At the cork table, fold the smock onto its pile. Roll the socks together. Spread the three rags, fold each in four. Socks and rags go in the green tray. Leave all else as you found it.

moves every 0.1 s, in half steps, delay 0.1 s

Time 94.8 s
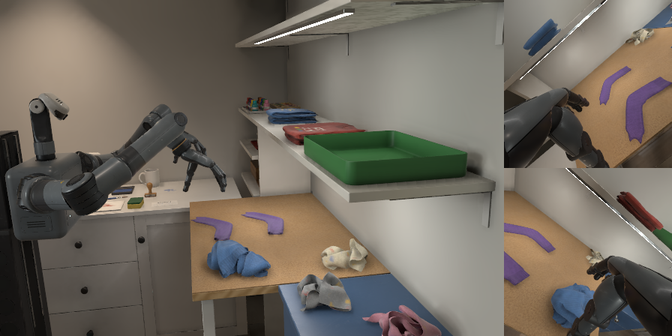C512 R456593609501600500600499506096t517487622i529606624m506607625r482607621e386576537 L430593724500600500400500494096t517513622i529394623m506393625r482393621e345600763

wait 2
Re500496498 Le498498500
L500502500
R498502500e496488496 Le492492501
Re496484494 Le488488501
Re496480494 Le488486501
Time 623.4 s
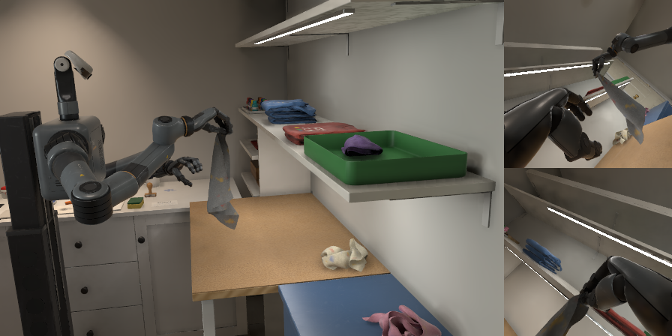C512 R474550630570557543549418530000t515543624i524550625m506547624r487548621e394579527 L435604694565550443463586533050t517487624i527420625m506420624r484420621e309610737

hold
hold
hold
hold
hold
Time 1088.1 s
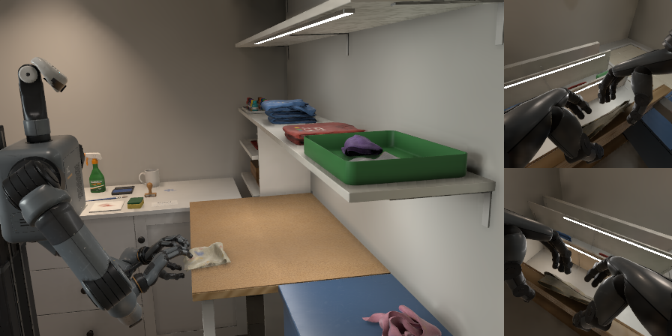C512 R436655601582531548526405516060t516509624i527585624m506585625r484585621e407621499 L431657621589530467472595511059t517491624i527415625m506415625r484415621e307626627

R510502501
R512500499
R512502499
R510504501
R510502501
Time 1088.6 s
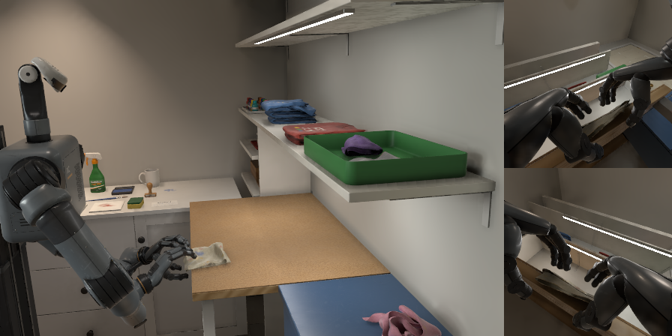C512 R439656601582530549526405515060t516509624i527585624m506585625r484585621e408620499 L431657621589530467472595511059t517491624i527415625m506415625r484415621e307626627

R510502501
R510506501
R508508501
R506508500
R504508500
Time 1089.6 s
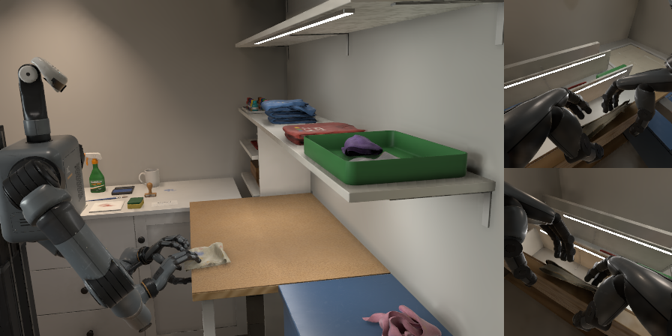C512 R442660601582530549526405515060t516509624i527585624m506585625r484585621e408621501 L431657621589530467472595511059t517491624i527415625m506415625r484415621e307626627

hold
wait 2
R500502500
hold
R498502500
hold
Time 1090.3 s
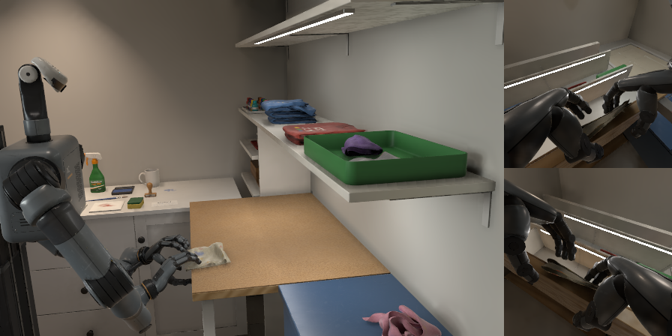C512 R442661601582530549526405515060t516509624i527585624m506585625r484585621e407621501 L431657621589530467472595511059t517491624i527415625m506415625r484415621e307626627

R500502500
hold
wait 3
R500502500
hold
R500502500
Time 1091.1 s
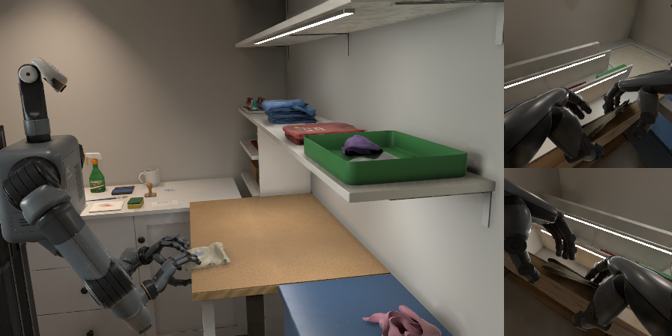C512 R442662601582530549526405515060t516509624i527585624m506585625r484585621e407622501 L431657621589530467472595511059t517491624i527415625m506415625r484415621e307626627

R500502500
R500504500
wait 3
Rm500499500
Ri500499501
R500502500
hold
hold
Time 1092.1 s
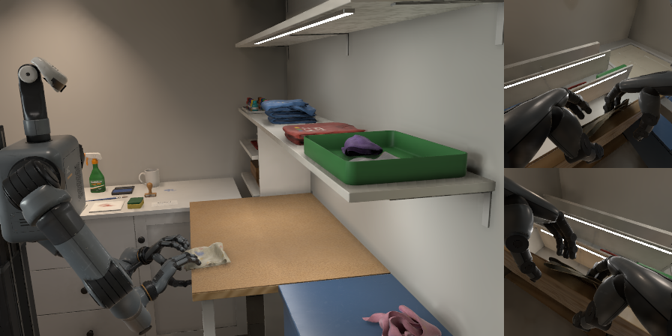C512 R442662601582530549526405515061t516509624i527586625m506586625r484586621e407622502 L431657621589530467472595511059t517491624i527415625m506415625r484415621e307626627

Ri500498500m500498500r500499499
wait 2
Rr500499500
R498502500i500498500
R494502500i500498499
R490502499
R488500499i500497499m500497499r500498501
R488500499
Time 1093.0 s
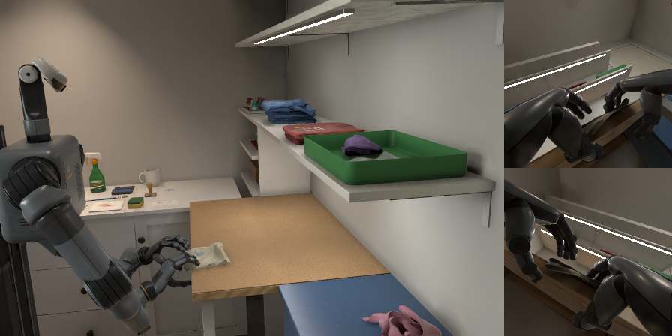C512 R441662601582530549526405515061t516509624i527586624m506586625r484586621e406622502 L431657621589530467472595511059t517491624i527415625m506415625r484415621e307626627

R490502499
R492502499
hold
Rm500497500
Ri500497501
Rr500498499
Rm500496500
hold
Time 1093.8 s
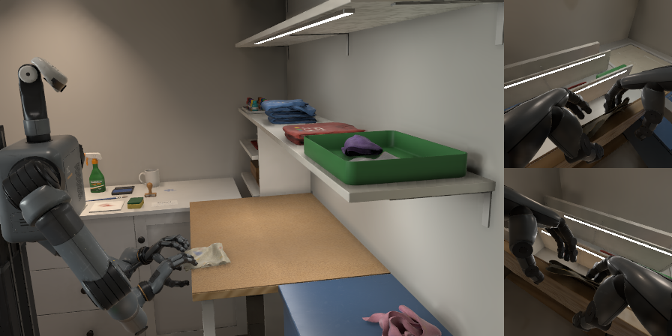C512 R439662601582530549526405515061t516509624i527585625m506586624r484585621e406622501 L431657621589530467472595511059t517491624i527415625m506415625r484415621e307626627

Rr500499500
hold
R500500502 L502500500
R500496504498500502500 L506500500
R500494506 L510500501
R502492506 L510500501500500502500
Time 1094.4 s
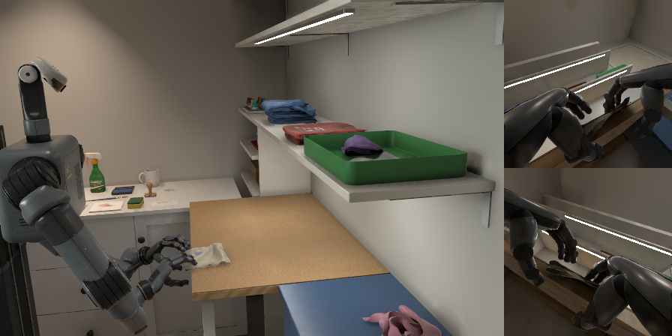C512 R439662601582531548527405516059t516509624i527584625m506584625r484584621e406622501 L431657621589530467472595511059t517491624i527415625m506415625r484415621e307626627

R502490506r500501500 L512498501
R502488504i500501500m500501500 L512498501
R500488502i500502500m500502500 L510498501
R502488500m500503500 L510498501
R502490500 L510498501
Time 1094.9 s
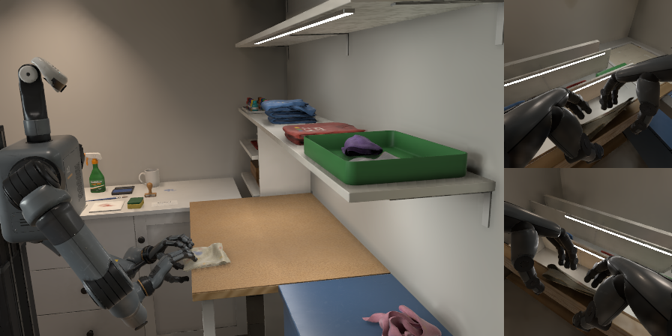C512 R439659602582531548527405516059t516509624i527584625m506583624r484585621e407622501 L434656621589531467471595511059t517491624i527415625m506415625r484415621e309627628

R502490500 L512498501
R504490500 L512498501
R504490500 L510498501
R504488500 L506496500
R502488500 L504492500
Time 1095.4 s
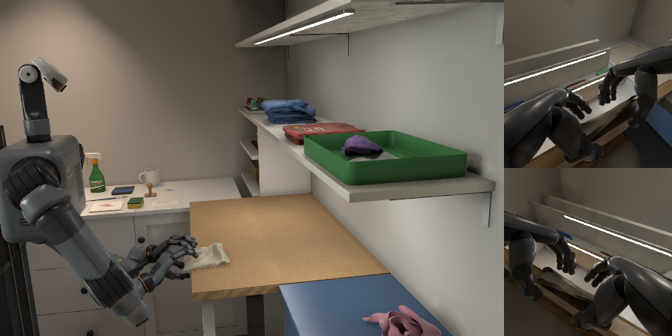C512 R440656602582531548527405516060t516509624i527584625m506585624r484585621e408621500 L437656621589531467471595511059t517491624i527415625m506415625r484415621e311628629

R502490500 L502490500
R502492500 L500490500
L500492500
R500498500
hold
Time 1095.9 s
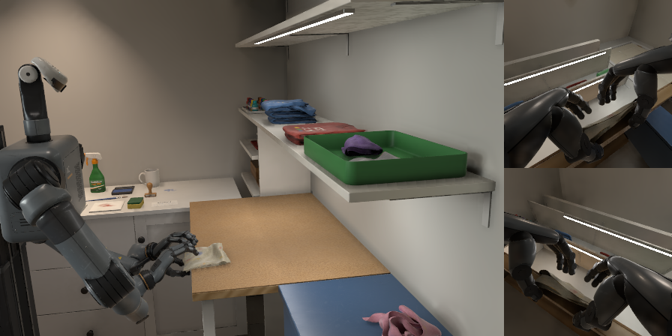C512 R440654602582531548527405516060t516509624i527584625m506585624r484585621e408620499 L438654621589531467471595511059t517491624i527415625m506415625r484415621e311628629

hold
R500500498m500499500r500499500 L498498500t500498500m500501500r500501500
R498500496t501504500i500496500m500495500r500495500 L498494502t500494500i500504500m500505500r500505500
L498494502
Rt500504500i500496500m500495500r500495500 Lt500495500i500504500m500505500r500505500
R498498500t500504500i500495500m500495500r500495500 L498500500t500496500i500505500m500505500r500505500
